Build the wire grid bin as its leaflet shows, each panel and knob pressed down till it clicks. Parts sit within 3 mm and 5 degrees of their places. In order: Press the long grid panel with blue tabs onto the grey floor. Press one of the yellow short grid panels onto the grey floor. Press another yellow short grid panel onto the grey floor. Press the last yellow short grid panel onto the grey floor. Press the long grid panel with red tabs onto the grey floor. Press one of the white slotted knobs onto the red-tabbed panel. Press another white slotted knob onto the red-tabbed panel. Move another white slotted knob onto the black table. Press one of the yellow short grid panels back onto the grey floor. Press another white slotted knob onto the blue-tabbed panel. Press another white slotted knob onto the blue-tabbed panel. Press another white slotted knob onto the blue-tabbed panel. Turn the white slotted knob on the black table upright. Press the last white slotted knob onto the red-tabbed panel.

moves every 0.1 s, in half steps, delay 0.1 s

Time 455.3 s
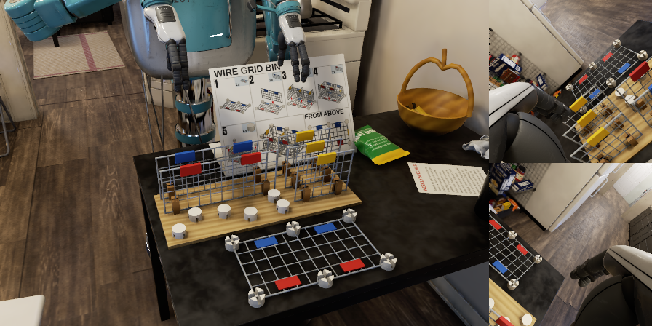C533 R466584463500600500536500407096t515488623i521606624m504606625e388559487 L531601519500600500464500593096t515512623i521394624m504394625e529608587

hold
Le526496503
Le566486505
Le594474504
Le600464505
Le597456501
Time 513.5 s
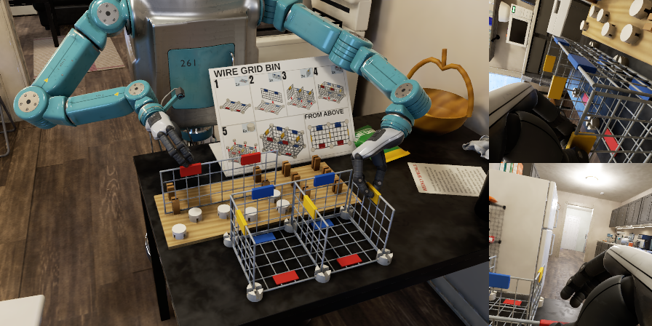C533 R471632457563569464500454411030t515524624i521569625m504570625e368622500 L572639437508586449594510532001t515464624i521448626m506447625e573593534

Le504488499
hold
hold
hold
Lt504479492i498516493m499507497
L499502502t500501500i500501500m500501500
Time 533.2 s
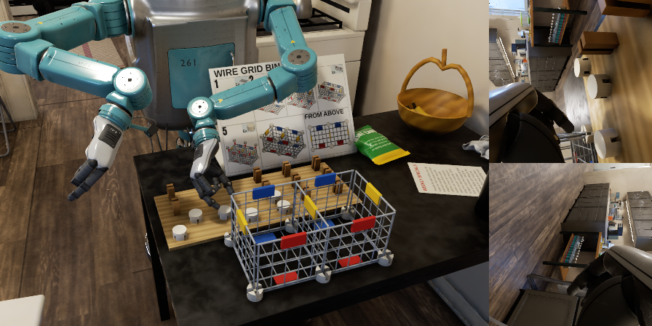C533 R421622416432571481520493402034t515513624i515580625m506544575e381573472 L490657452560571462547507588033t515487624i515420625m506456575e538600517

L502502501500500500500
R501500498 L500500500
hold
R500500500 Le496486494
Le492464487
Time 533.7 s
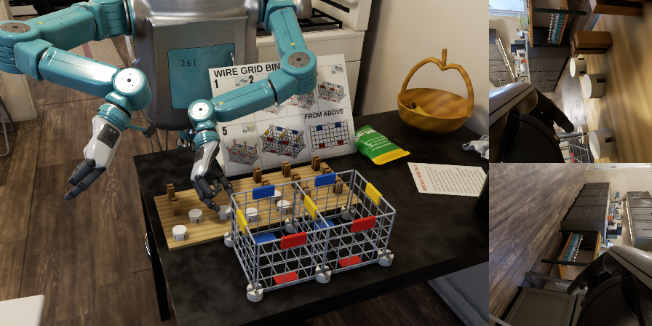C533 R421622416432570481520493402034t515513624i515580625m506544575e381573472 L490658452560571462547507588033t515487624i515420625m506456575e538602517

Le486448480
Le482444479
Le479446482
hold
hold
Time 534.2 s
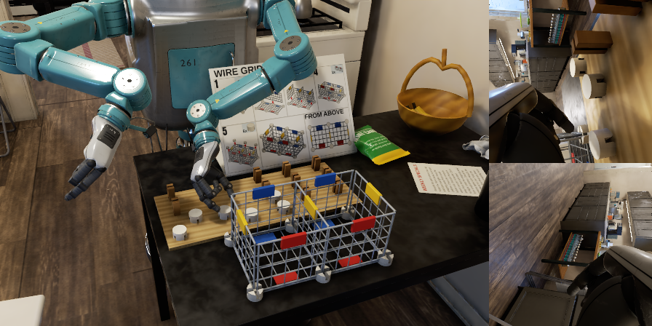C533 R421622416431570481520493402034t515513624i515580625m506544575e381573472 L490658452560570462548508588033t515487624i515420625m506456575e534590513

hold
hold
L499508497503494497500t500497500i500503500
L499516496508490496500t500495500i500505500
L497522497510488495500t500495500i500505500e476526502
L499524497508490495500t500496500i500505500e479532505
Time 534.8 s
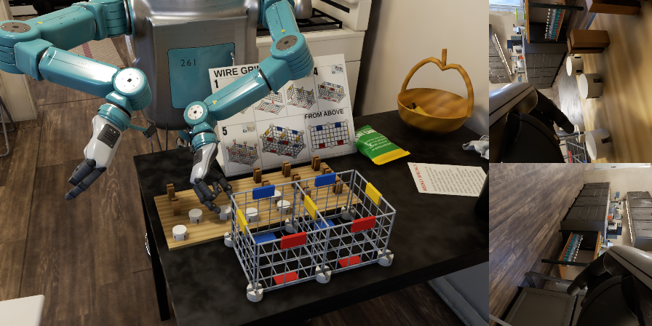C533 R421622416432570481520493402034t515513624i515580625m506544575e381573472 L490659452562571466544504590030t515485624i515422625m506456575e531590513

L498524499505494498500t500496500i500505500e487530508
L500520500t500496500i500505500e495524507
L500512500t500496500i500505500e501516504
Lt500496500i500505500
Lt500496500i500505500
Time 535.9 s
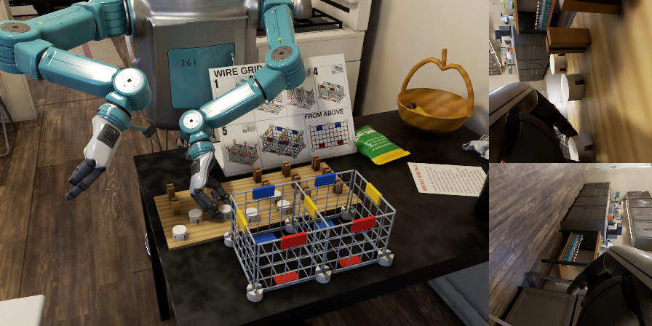C533 R421622416432570481520493402034t515513624i515580625m506544575e381573472 L490665452565571472540500592016t515476624i515434625m506456573e528597514

L500488500t501484496i502515496m500500497
L500466500m500500497e515496501
L501436498m500500497e525496503
L503414497e531500503
L512402490m500500497e534502506
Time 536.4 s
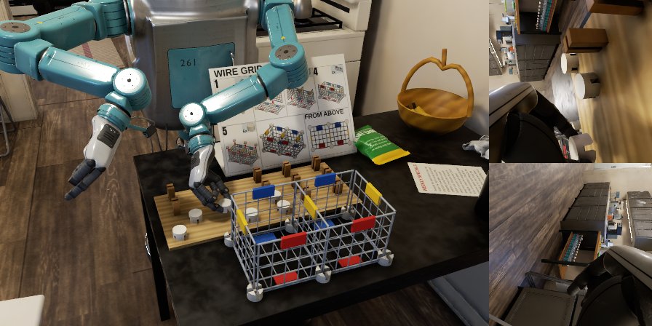C533 R421622416432570481520493402034t515513624i515580625m506544575e381572472 L490658452565571472540500592015t515475624i516434625m506456568e531596514

L525402479500504500500e537504509
L539410467501506498500m500500497e540494508
L554420458501506498500
L561430448498508499500
L568440442498508499500t502485496m500499498
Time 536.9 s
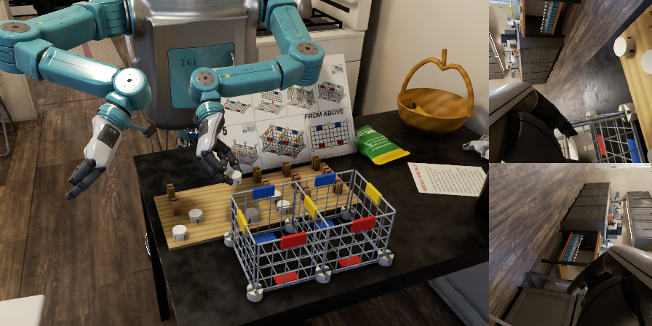C533 R421622416432570481520493402034t515513624i515580625m506544575e381573472 L497634445564571470543499590015t515475624i516434625m507456564e541594516

L571450439500508500500
L574458436500510500500
L576466436500510500500
L579472435498510499500e525476507
L580478433497512501500e516478502
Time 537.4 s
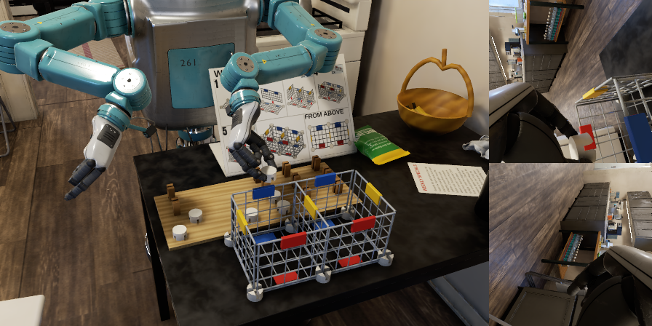C533 R421622416432570481520493402034t515513624i515580625m506544575e381573472 L516621429562571465550499587015t515475624i515434625m507455563e551586517

L580486431500512500500e506482500
L580496431500512500500e493488495
L578508432498512499500
L567524445497508501500
L543544463499506502500
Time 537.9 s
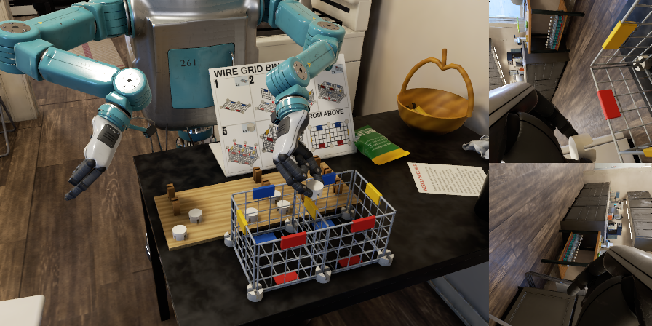C533 R421622416432570481520493402034t515513624i515580625m506544575e381573472 L537619411558570459559499581015t516475624i515434625m507455563e550582517

L523554478500504500500
L508554490
L501542498
L500522500
hold
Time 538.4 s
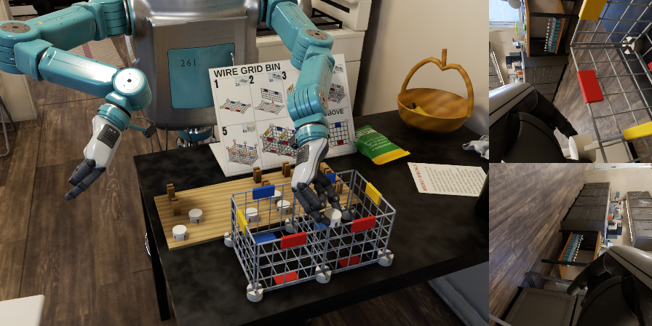C533 R421622416432570481520493402034t515513624i515580625m506544575e381573472 L544630406556571457561500579015t516475624i515434625m507455563e544587515

hold
hold
L497502501
L495504502
L497508503
L499510502
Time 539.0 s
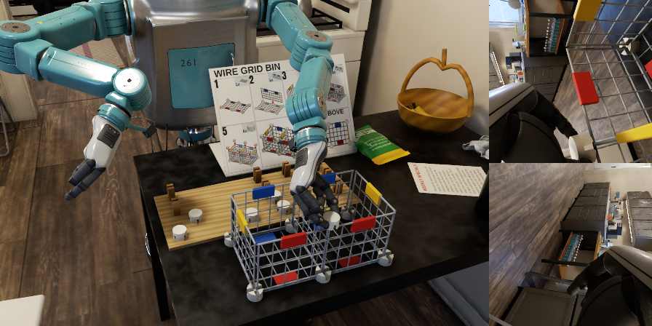C533 R421622416432570481520493402034t515513624i515580625m506544575e381573472 L543631406556570457561500579015t516475624i515434625m507455563e544588515

L500512500
L500512500500502500500
L500514500
L500514500
L500512500
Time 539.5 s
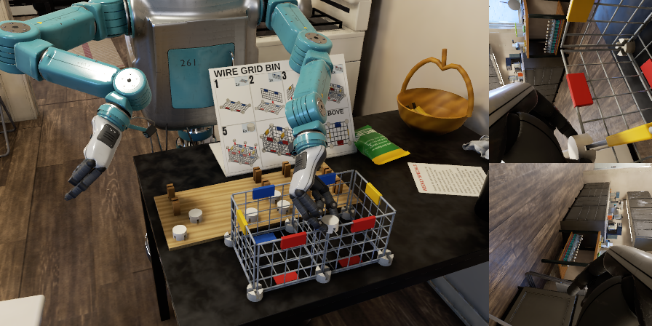C533 R421622416432570481520493402034t515513624i515580625m506544575e381573472 L543634406556570456562500579015t515475624i515434625m507455563e543589515

L499508502
L499508502
L499512502
L499514502
L500518500
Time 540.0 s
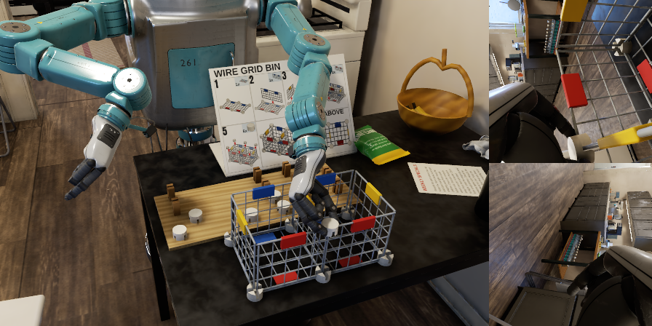C533 R421622416432570480520493402034t515513624i515580625m506544575e381573472 L543636406556570456562500579015t514474624i515434625m507455563e542590515

L500522500
L499524502
L501528503
L502530501t507485497
L501502498500500500500t505485497
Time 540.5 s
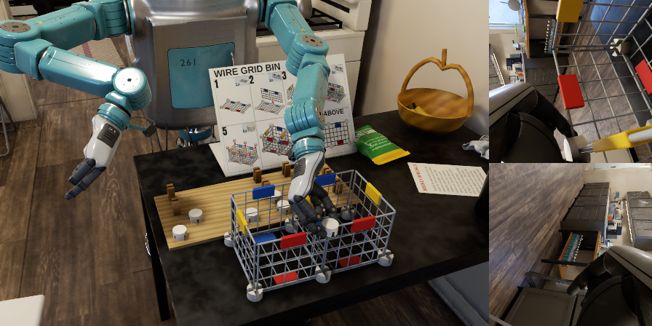C533 R421622416432570480520493402034t515513624i515580625m506544575e381573472 L543637406556570455562501579016t512475624i515434625m507455563e541591515

L502500501502500501500
hold
hold
hold
hold
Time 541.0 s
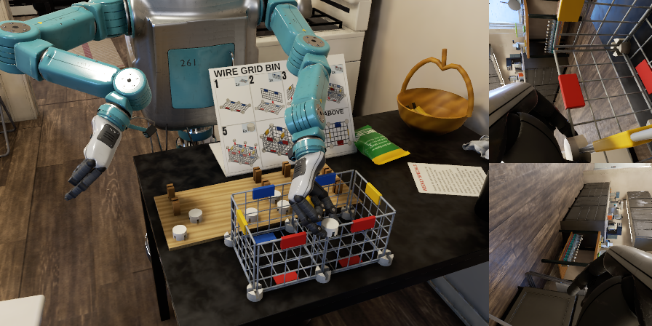C533 R421622416432570481520493402034t515513624i515580625m506544575e381573472 L543637406556570456562501579016t513475624i515434625m507455563e542591515

L501504503502500501500t503483496i503517495
L501506504t503479494i503521493
L501508504504498501500
L501512504t504479494
L501516504503500499500
L501520504
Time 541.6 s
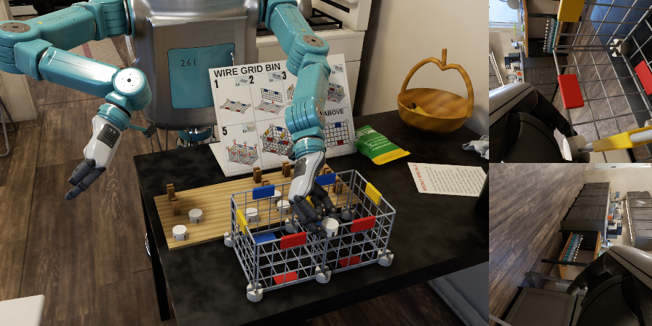C533 R421622416432570481520493402034t515513624i515580625m506544575e381573472 L543637406556571457561500579015t512474624i515434625m507455563e542590515

L501524504
L501528504
R501502498 L501534504
L502538505
L501504496500500500500
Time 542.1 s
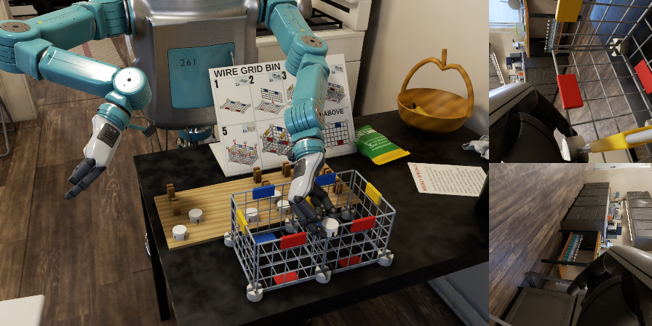C533 R420622416432570480520492402034t515513624i515580625m506544575e381573472 L543637406556570456561501579015t511474623i515434625m507455563e541591515

hold
L501504498
hold
hold
hold
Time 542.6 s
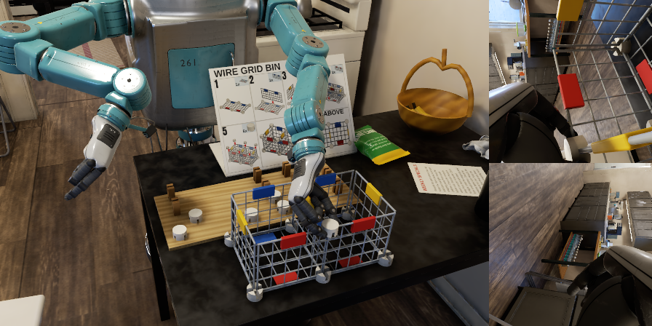C533 R421622416432570481520493402034t515513624i515580625m506544575e381573472 L543637406556570455561501579015t512475624i515435625m507455562e541591515

R515516505 L500504500t504480495i503518494
R530532511 L500502500t501491498i501508498
R551546517 Lt500501500i500499500
R566554522 L502496501t500501500
R577556528 L502476501t500502500i500499500
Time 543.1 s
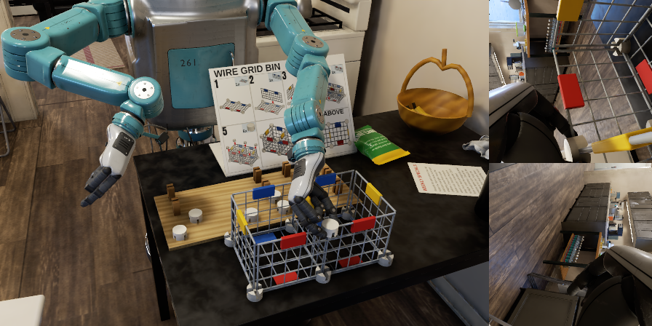C533 R428629419432570481520493402034t515513624i515580625m506544575e386576471 L543637406556570456561501579018t512477624i515433625m507455562e541591515

R579554529e577530487 L501454503t500502500i500499500
R579554529500498500500e579530493 L497442520501502503500t500504500i500497500
R581556529e580534497 L494444545504506506500t501509500i500489500m500501505
R580556531 L492458574505510510500t502508500i500488500m500501506
R579554529 L491472597506512513500t502506500m500499507
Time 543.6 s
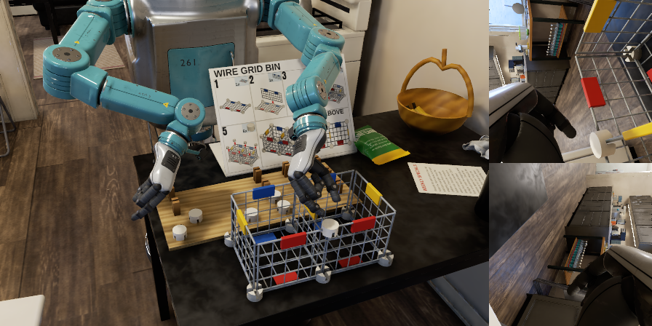C533 R449643426431570480521493402034t515513624i515580625m506544575e406584468 L542625412553572455563501577027t512483624i515426625m507456565e551587518

R575554527 L488484609507512515500t502502500m500500506e597502567
R570554525 L488492610509514516500m500500505
R555546520 L486500608510514514500m500501504
R538536514 L486504608510514514500
R517520506 L486504608510512514500
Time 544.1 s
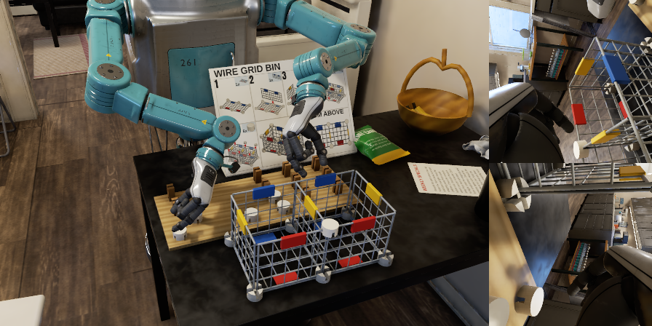C533 R466656432431570480521493402034t515513624i515580625m506544575e425595472 L538622439539580454572506570034t515486624i515420625m507456573e575589535

L488504602510512514500
R500500500 L490500581509510512500
L492496559507508509500
R500500500 L495496530
L498498510
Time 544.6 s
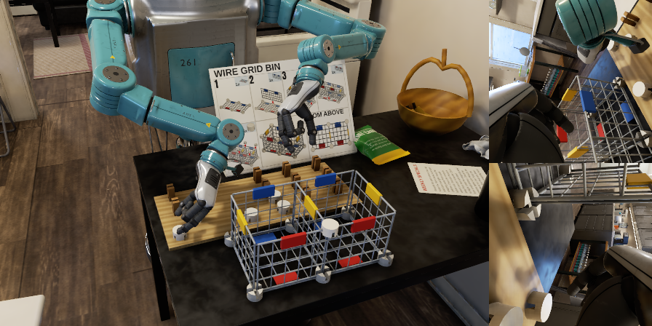C533 R467658433432570480521493402034t515513624i515580625m506544575e428596473 L535622460527586456577509564033t515486624i515420625m507456574e586589550

hold
hold
R500508500500498500500t500506500i500495500
R500516500
R500524500500498500500t500506500i500495500
R500526500t500504500i500495500
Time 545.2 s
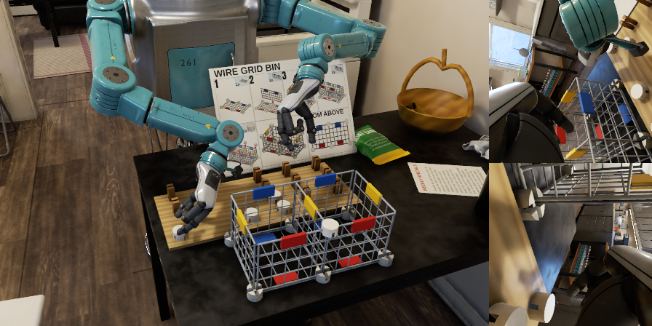C533 R467659433432570480522493403028t515517624i515577625m506544575e428597473 L535622461526586457577509564033t515486624i515420625m507456574e586589551

R500524500t500504500i500495500
R500520500t500504500i500495500
R500512500t500504500i500495500
Rt500504500i500495500
Rt500504500i500495500
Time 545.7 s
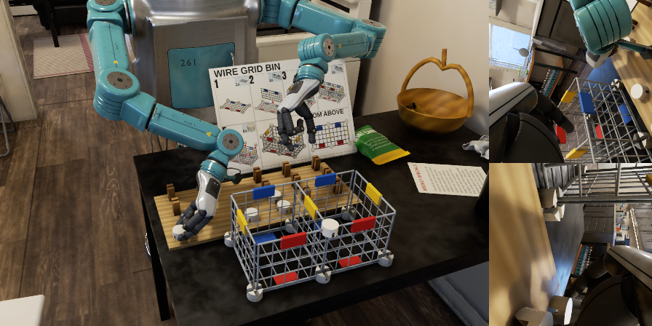C533 R467665433432570479522493403019t515523625i515571625m506544575e429600475 L535622461526586457577509564033t515486624i515420625m507456574e586589551

Rt500505500i500497500
Rt500505499i501495499m500500499
Rt501511497i502489497m500500497
Rt501515495i502484495
Rt501515496m500500497
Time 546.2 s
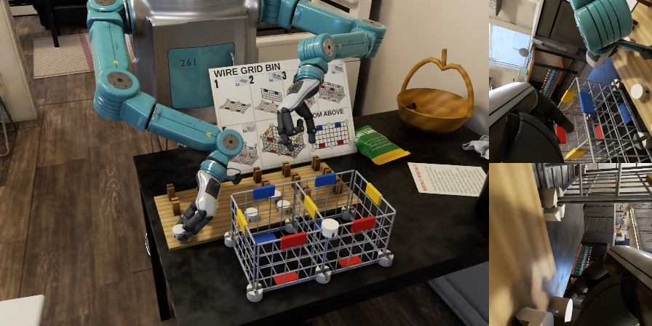C533 R467665433432570479522493403015t516526624i516567625m506544573e429600475 L535622461526586457577509564033t515486624i515420625m507456574e586589551

Rt501516496i502484496m500500497
R500486500m500500497e498486493
R500462500m500500497e492472487 Le502494501
R506436494500496500500e486460484
R516416486500490500500m500500497e487450483
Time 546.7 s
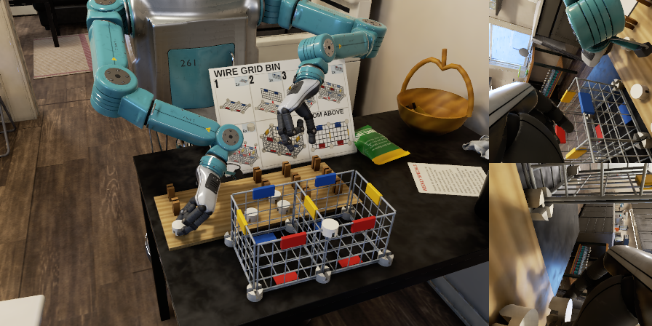C533 R467660433432570479523493403014t516526624i516567626m506544568e428598474 L535622460526586457577509564033t515486624i515420625m507456574e587589551

R529410474500480500500e491444484
R543414463500470500500m500500497e496444488
R553422453500464500500
R556430450500462500500m500501497
R555438448500462500500
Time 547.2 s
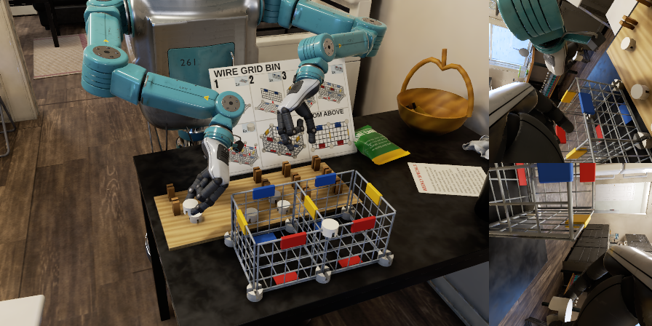C533 R478638423439570463545493411014t515526624i516567626m506544565e426584470 L535622461526586457577509564033t515486624i515420625m507456574e587588551

R554442450500462500500
R556448450500462500500
R557454448500460500500
R555460448501460498500e506478500
R553466447499460497500e510482502
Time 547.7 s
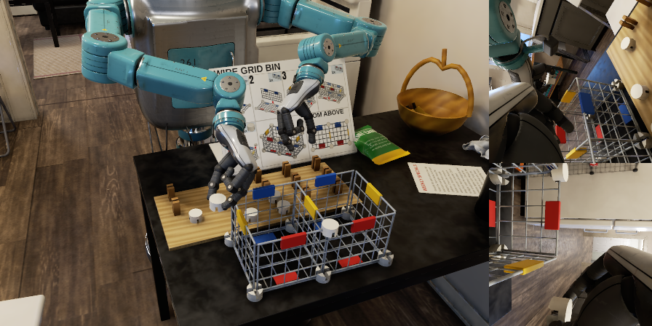C533 R493624409454570445572494431015t515526624i516567626m506545563e428577470 L535622461526586457577509564033t515486624i515420625m507456574e587588551

R553476447499460497500
R555488448500460500500
R549508454500466500500
R539534463499472497500
R523554477499482497500
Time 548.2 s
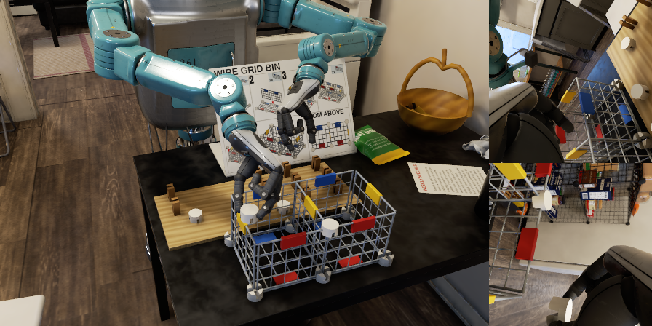C533 R507621396474570434590493458015t515526624i516567626m506545563e434576471 L535622461526586457577509564033t515486624i515420625m507456574e587588551

R510560489
R503548497500498500500
R500524500
hold
hold
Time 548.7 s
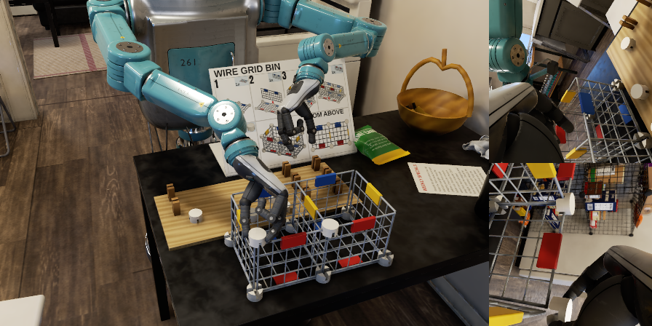C533 R510631394479570432593493463015t515526624i516567626m506545563e439583474 L535622461526586457577509564033t515486624i515420625m507456574e587588551

hold
R498504499
R496508499498498499500
R496510499
R498512499
R500512500
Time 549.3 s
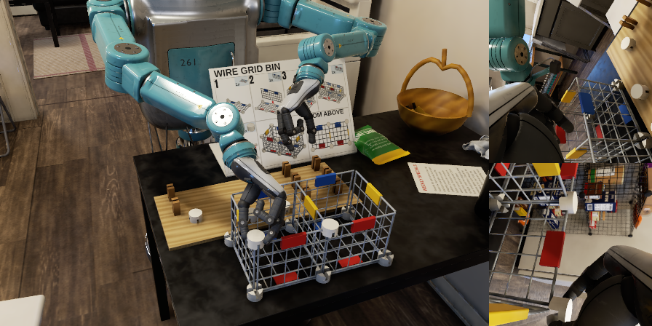C533 R509632394480570431593492464015t515526624i516567626m506545563e438584474 L535622461526586457577509564033t515486624i515420625m507456574e587588551

R502512501
R500512500
R500510500
R500508500
R500508500t503516496
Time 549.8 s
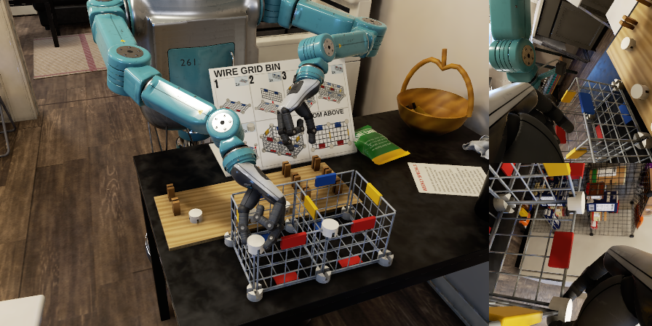C533 R509635394480570431593492464015t515526624i516567626m506545563e438586474 L535622461526586457577509564033t515486624i515420625m507456574e587588551

R500510500
R500514500
R498518499
R498522499
R498526499 L501502498
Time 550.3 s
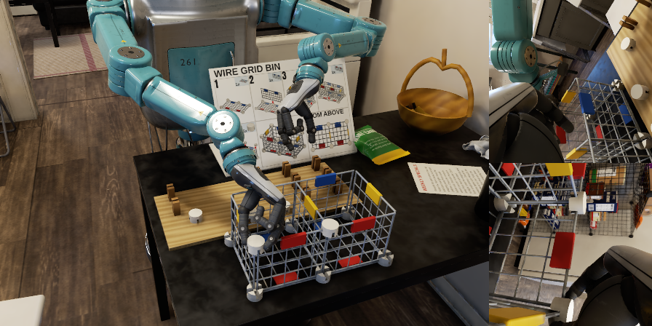C533 R509636394480569431593491464015t514526624i515567625m506545563e439586475 L535622461526586457577509564033t515486624i515420625m507456574e586588551

R498528499
R499530497
R501498498
Rt507516496
hold
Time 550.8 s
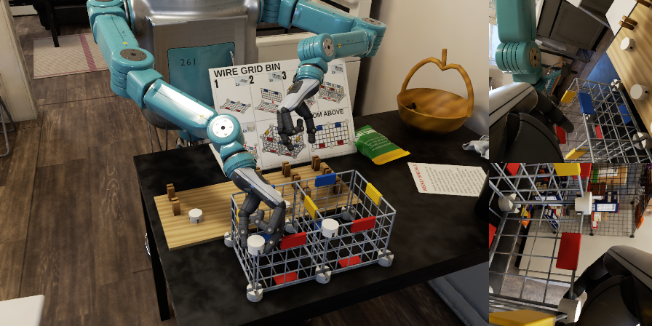C533 R509637394480570431593492464015t513526624i515567626m506545563e439587475 L535622461526586457577509564033t515486624i515420625m507456574e587588551

hold
R500500500
hold
R500502500502502501500t504521494i502480493
R500504500504504501500t504522494i502479493
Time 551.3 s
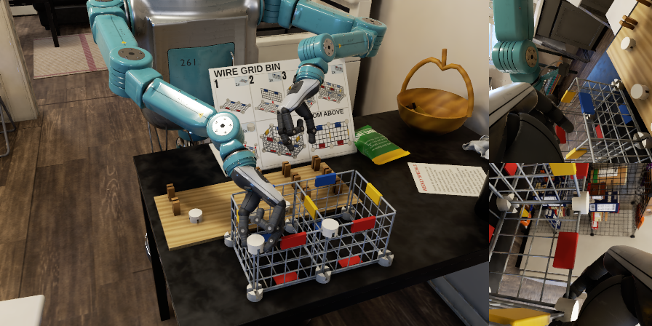C533 R509637394480570431593492464015t516526624i516567626m506545563e439587475 L535622461526586457577509564033t515486624i515420625m507456574e587588551

R500508500
R500512500t505523493
R500516500500502500500
R500520500
R500522500
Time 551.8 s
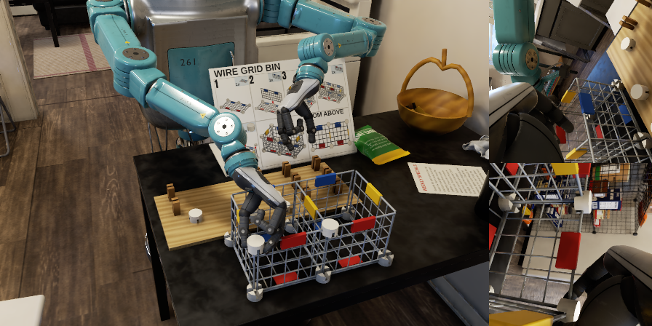C533 R509638394478570432592493462014t513526624i515566625m506545563e441587476 L535622461526586457577509564033t515486624i515420625m507456574e587588551

R498526499
R498530499
R498532499t505522494i504479493
R501502498502500501500
hold
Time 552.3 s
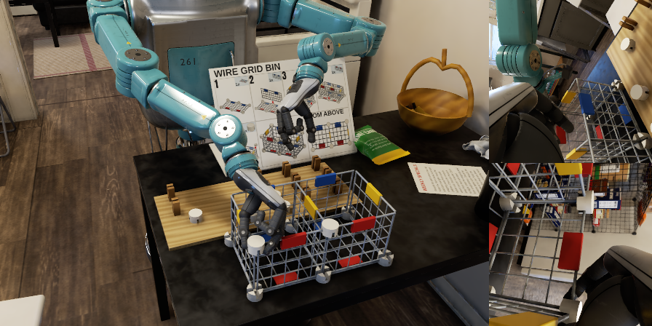C533 R509639394478570432592493462014t511526624i515567625m506545563e442588477 L534622461526586457577509564033t515486624i515420625m507456574e586588551

hold
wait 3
R500500500500500500500
Rt503522493
hold
R500502500
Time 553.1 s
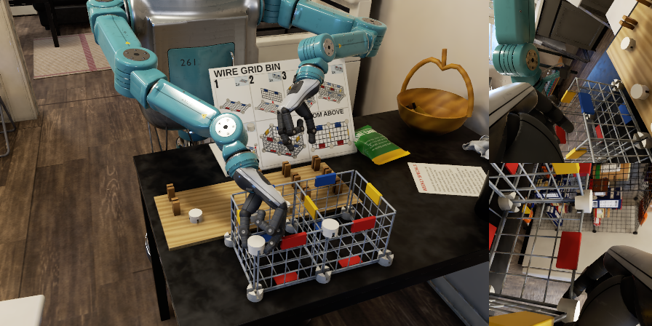C533 R509638394477570433592493462014t513526624i516567625m506545563e441587476 L535622461526586457577509564033t515486624i515420625m507456574e587588551

Rt502515496i501486496
Rt500503499i500497499
Rt500499500i500501500
Rt501499500i501501500
Rt501498500i501502500
Rt501498500
Rt501493500i500507500m500499503
Rt501490500i499511500m500499507
Rt501491500m500498507
Rt501495500m500500506
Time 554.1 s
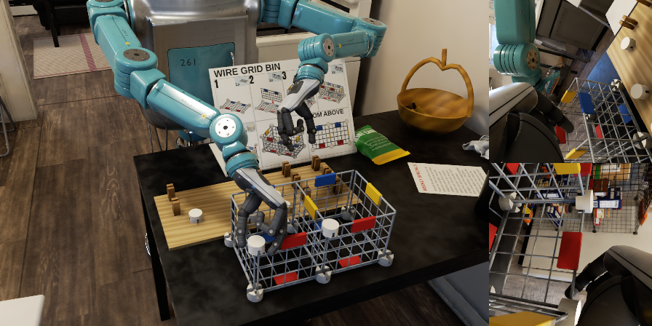C533 R509638394477570433592493462029t514516624i516577626m506544567e441588476 L535622461526586457577509564033t515486624i515420625m507456574e587588551

Rm500500505
hold
Rt501500500
Rm500500501
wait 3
Le504474499
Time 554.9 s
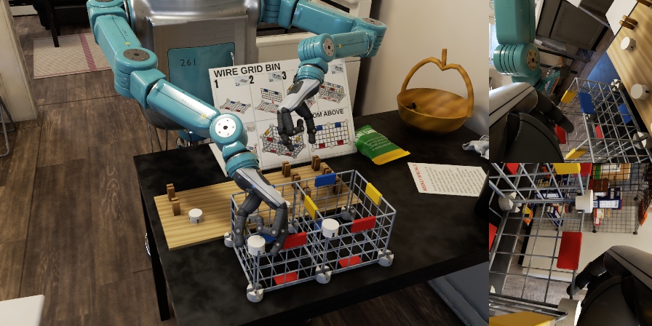C533 R509638394477570432592493462033t515513624i515580625m506543574e441588476 L535622461526586457577509564033t515486624i515420625m507456574e587588551

Le507452498
R500500500 Le507442498
Le505444498
Le501446496
Le498446495
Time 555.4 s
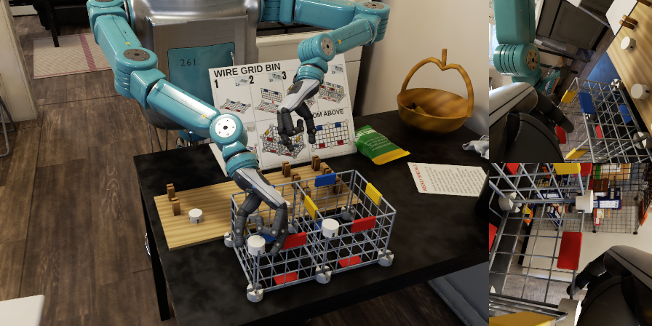C533 R510638394477570433592493462033t515513624i515580625m506543574e442588476 L535622461526586457577509564033t515486624i515420625m507456574e588578550

Le494442494
Le492446493
hold
Le495482496
hold
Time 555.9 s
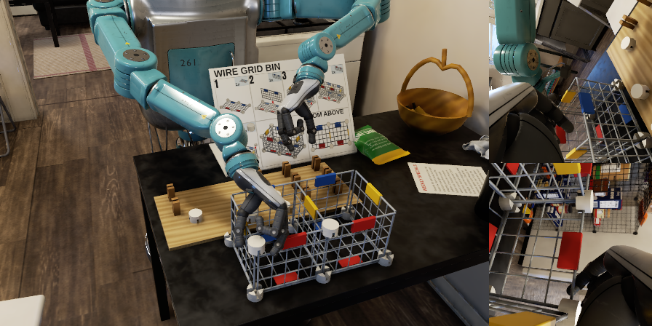C533 R509638394477570432592493462033t515513624i515580625m506543574e441588476 L535622461526586457577509564033t515486624i515420625m507456574e587565549

hold
hold
hold
L487522495
R497500501502500501500 L470544489
L452564480500502500500
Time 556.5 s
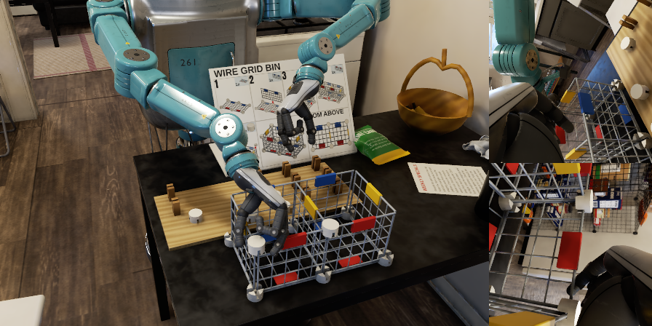C533 R509638394477570432592493462033t515513624i515580625m506543574e441588476 L534624460526586457577509564033t515486624i515420625m507456574e586565548

R498494499 L439574476
R500474500 L430580475
R497450501 L429582474498502499500
R491436512507498498500 L429580472497504501500
R482434527515496495500 L435578474
